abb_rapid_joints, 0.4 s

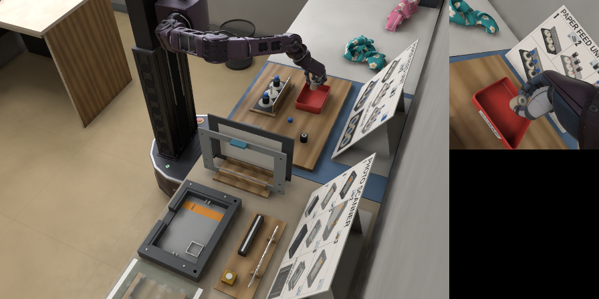R joints 110 30 -115 84 85 -49 43, 620 -85 108, -1 0 -100, 96 27 -1, 19, tips 12 23 104, 20 54 105, 5 55 106, -8 35 48, -18 34 43. Torso joints 552. Base. Camera 901 -1339 1130, -32 59 -74, 91 42 -6
MoveAbsJ [110.5,30.2,-114.9,83.6,85.0,-48.7,43.1], vmax, fine, tool0;
g_MoveTo 19.1;
Set_thumb [12.4,23.1,104.3];
Set_index [20.0,54.4,105.3];
Set_middle [5.3,55.3,105.6];
Set_ring [-8.5,34.7,47.6];
Set_little [-18.0,34.3,43.3];
Set_torso [552.3];
Set_base [0.0,0.0,0.0];

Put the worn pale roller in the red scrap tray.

MoveAbsJ [104.5,29.8,-116.4,83.8,76.9,-44.0,48.5], vmax, fine, tool0;
g_MoveTo 4.2;
Set_thumb [12.8,33.4,101.9];
Set_index [19.2,50.3,104.2];
Set_middle [5.1,48.8,103.3];
Set_ring [-8.8,34.4,47.7];
Set_little [-17.7,34.3,43.2];
Set_base [0.0,-0.2,0.0];
